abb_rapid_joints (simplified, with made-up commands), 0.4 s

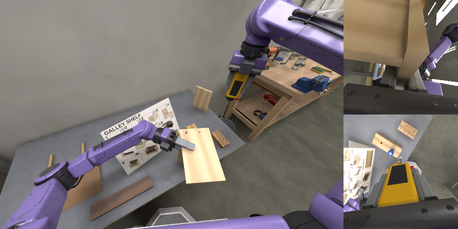R joints 142 48 59 90 -14 -124 -73, 496 -275 488, 1 -1 -100, -47 -88 0, 46. L joints 50 31 112 104 -20 -64 -156, 346 -98 316, -48 -88 -1, -1 0 100, 19. Torso joints 825. Base. Camera 129 -6 760, 67 -5 -74, -8 -100 0
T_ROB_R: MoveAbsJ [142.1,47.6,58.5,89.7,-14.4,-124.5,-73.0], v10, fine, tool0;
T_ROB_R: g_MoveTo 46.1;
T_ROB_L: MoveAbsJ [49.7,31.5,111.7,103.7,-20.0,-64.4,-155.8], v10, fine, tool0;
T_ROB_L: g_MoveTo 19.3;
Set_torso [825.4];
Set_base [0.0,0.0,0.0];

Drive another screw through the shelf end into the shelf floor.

T_ROB_R: MoveAbsJ [150.1,40.4,59.2,95.7,-3.9,-123.7,-57.5], v300, fine, tool0;
T_ROB_R: g_MoveTo 36.2;
T_ROB_L: MoveAbsJ [49.4,31.4,111.6,103.4,-19.7,-64.6,-155.7], v10, fine, tool0;
T_ROB_L: g_MoveTo 0.2;
Set_torso [826.5];
Set_base [-0.2,0.0,0.0];
